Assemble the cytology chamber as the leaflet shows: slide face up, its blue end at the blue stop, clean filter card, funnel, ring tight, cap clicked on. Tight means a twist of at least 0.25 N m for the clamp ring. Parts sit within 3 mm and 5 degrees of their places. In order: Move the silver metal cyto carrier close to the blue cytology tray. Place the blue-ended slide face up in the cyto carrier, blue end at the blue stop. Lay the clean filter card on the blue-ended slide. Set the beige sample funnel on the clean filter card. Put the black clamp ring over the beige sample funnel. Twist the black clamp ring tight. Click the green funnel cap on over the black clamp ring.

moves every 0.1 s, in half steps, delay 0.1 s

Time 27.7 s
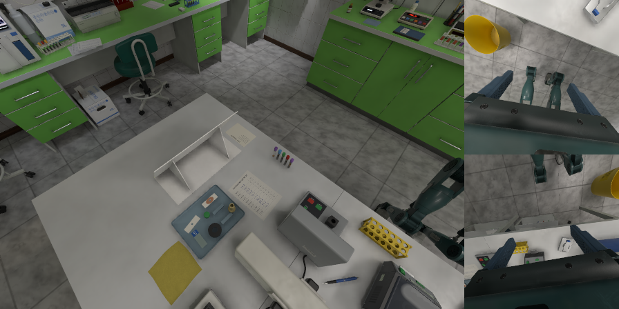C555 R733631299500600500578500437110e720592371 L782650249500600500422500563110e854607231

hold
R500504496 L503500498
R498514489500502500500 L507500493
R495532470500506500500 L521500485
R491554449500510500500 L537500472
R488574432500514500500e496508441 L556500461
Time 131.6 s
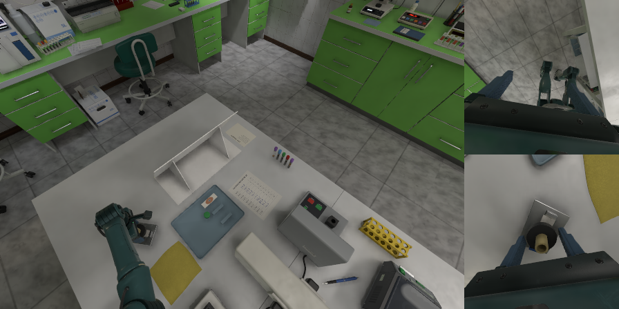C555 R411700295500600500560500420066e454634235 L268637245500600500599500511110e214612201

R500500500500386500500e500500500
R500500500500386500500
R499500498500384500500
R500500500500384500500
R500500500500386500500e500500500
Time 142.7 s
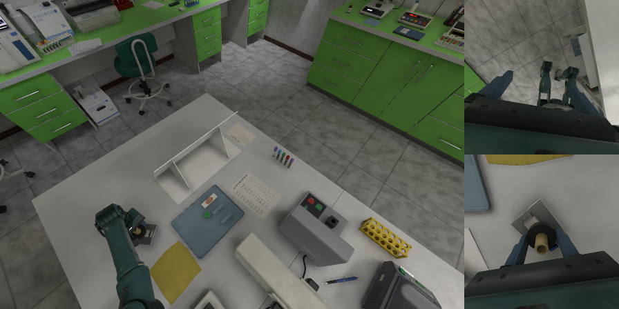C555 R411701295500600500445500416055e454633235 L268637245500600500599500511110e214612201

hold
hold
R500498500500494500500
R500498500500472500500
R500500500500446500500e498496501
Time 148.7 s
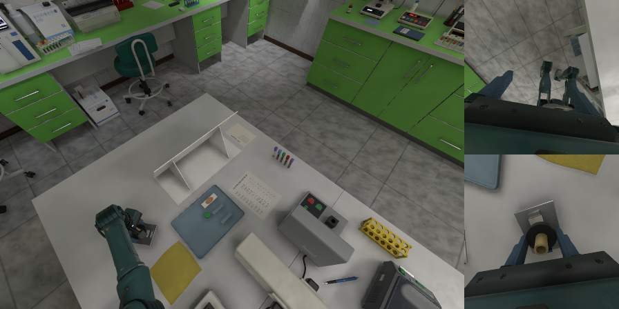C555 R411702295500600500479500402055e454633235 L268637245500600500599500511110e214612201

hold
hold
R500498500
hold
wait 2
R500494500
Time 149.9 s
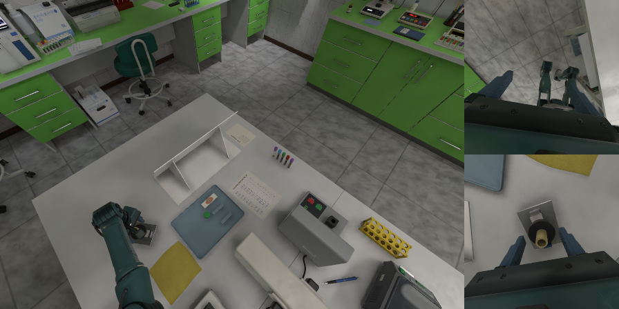C555 R411695295500600500478500403068e455632234 L268637245500600500599500511110e214612201

R537456510500480496500
R561470518500468496500
R584486525499456494500e509500485
R601494529500446493500e509502487
R610502533502442492500
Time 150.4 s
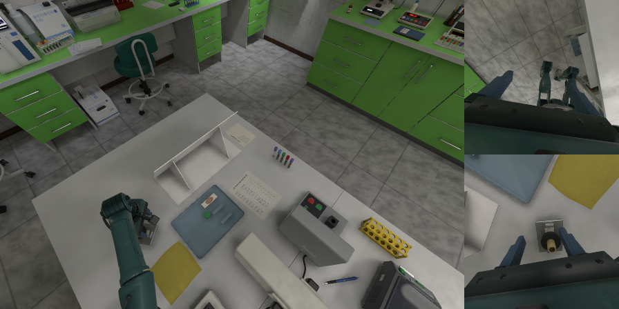C555 R426686299503600500506500400068e456631232 L268637245500600500599500511110e214612201

R610510533502440492475
R607520532504440491500
R606526533504442491500
R605532531505442492500
R598536533506444494500
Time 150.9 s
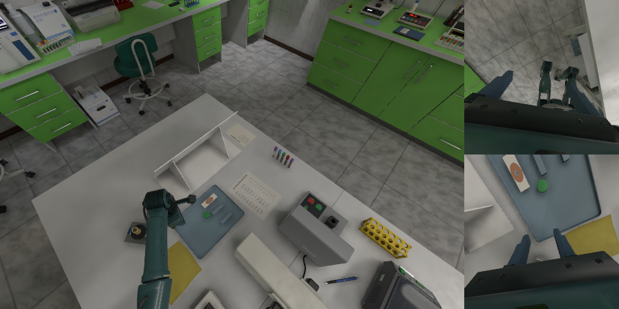C555 R456690308508599506557500418043e458634230 L268637245500600500599500511110e214612201

R582532526506454494500
R560524521504466495500
R540516515502476496500
R528510511502484496500
R518506505502490499500
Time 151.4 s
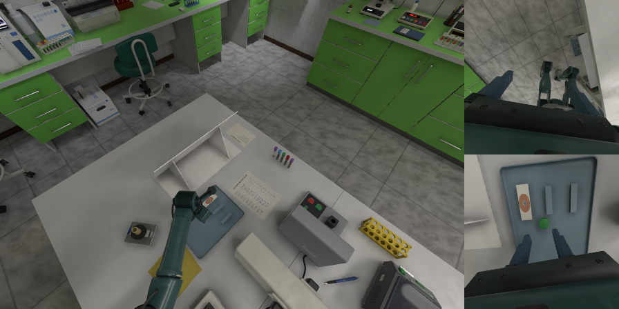C555 R474697313509599512582500443043e457638233 L268637245500600500599500511110e214612201

R509502504
R504502502500498500500
hold
hold
hold
R500504500
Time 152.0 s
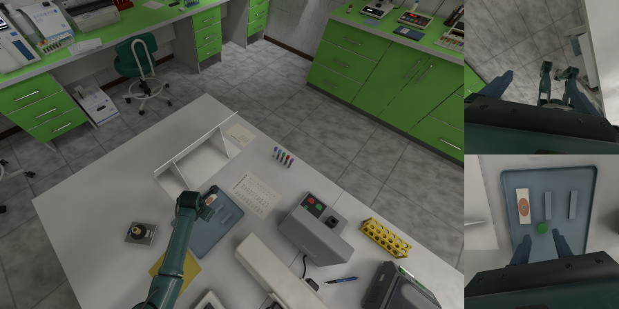C555 R475698314509599513583500445043e457639233 L268637245500600500599500511110e214612201

R500508500
R503520501
R503530501
R504536502502500499500e498504504
R505538504
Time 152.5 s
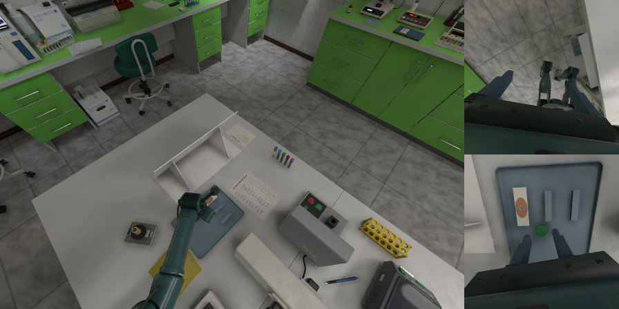C555 R476703314509599513583500444043e457640234 L268637245500600500599500511110e214612201

R503532505
R501526502
R500514500
R500506500
hold
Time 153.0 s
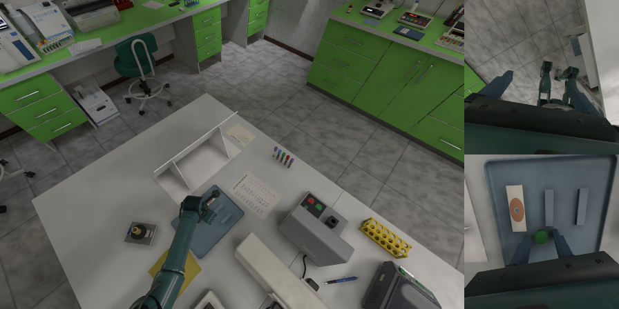C555 R476709315509599514583500444043e456642235 L268637245500600500599500511110e214612201

hold
R502500499500500500474
hold
hold
hold
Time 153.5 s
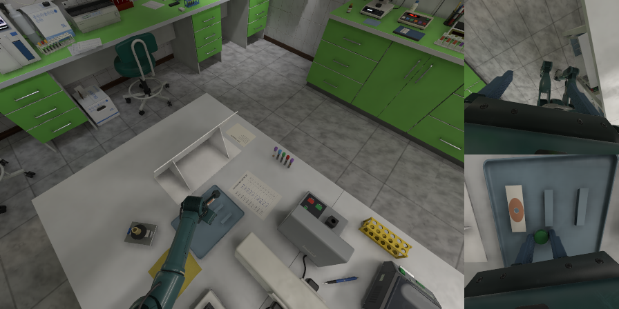C555 R476710315509599514583500445027e456642235 L268637245500600500599500511110e214612201

hold
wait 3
R500494500
R498486501
R494470499
R485454495498500501500
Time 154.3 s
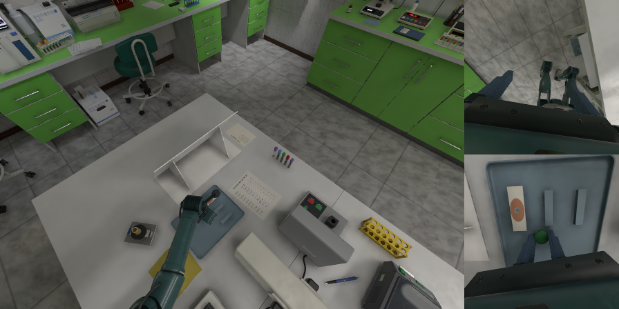C555 R476706315509599514583500444026e456641234 L268637245500600500599500511110e214612201

R463448486494496501500
R436450477490492504500
R412456465490490506500
R399460459488490507500
R392464456488488507500
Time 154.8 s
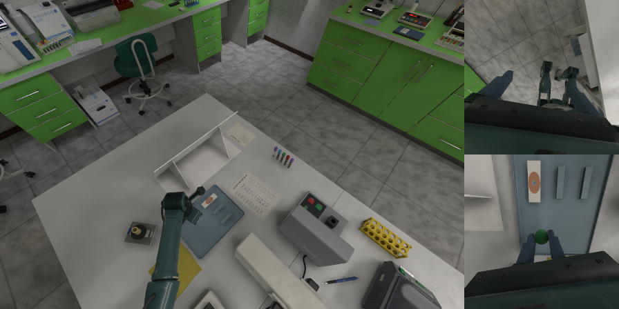C555 R460695309506600508586499449026e459637230 L268637245500600500599500511110e214612202

R390468456490488506500e504484488
R388478457498488504500e504486488
R386486458503488501500
R386494458508488497500
R390498460511488498500
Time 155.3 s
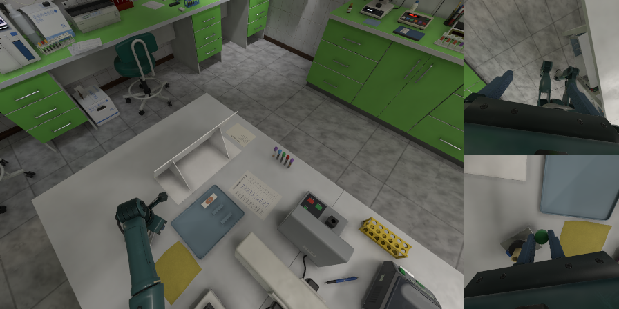C555 R428688296504600507592499460026e460634226 L268637245500600500599500511110e214612202

R409502467511488498500
R431502477508492497500
R452502483504494500500
R466500488503496501500
R480500494502498499500
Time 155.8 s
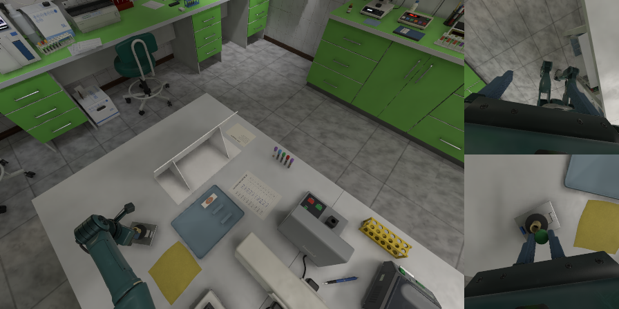C555 R411688290505599514594500467026e459633227 L268637245500600500599500511110e214612202

R489500497502498499500
R493502497
hold
hold
R500500500
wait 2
R500500504
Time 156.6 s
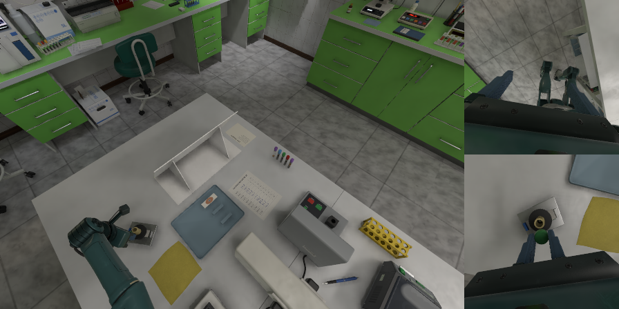C555 R409688289506599515595499468026e459633228 L268637245500600500599500511110e214612201

R503500508e498492501
R505500516
R508498521
R509502522
R507504519
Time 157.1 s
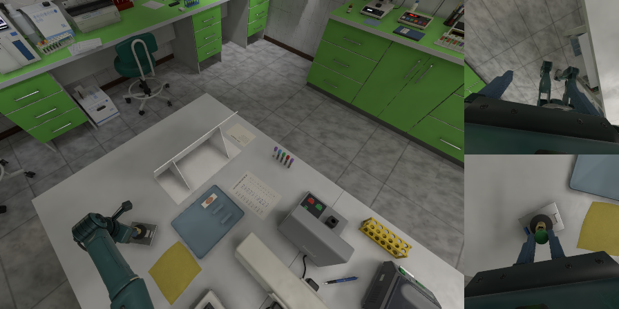C555 R410688293506599515595499468026e458631229 L268637245500600500599500511110e214612201

R503510512
R500514504
R500516500
R500516500501500502500
R500518500
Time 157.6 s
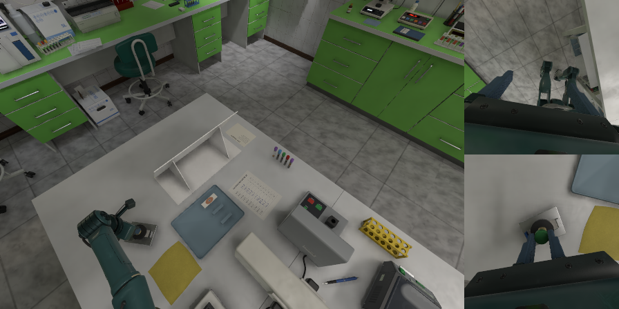C555 R411691295506599515595499468026e457632231 L268637245500600500599500511110e214612201

R500512500
R500512500
hold
R500512500
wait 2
R501504502
R501496502
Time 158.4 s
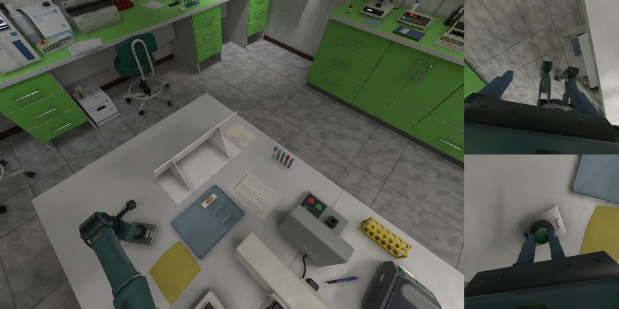C555 R411693295505599515595500468026e458633230 L268637245500600500599500511110e214612201

hold
hold
hold
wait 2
R501500502500500500516
hold
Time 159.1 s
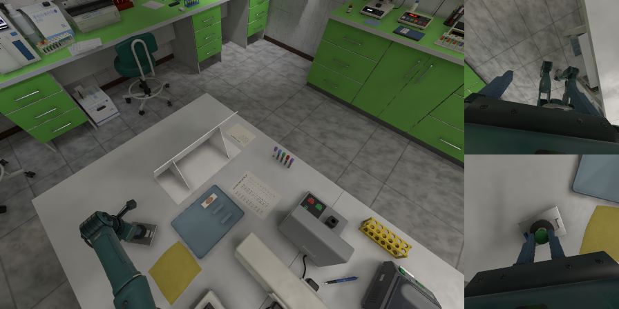C555 R411693295505599515595500468026e458633230 L268637245500600500599500511110e214612201

hold
hold
R499500498500500500528
R499496498
R500490500
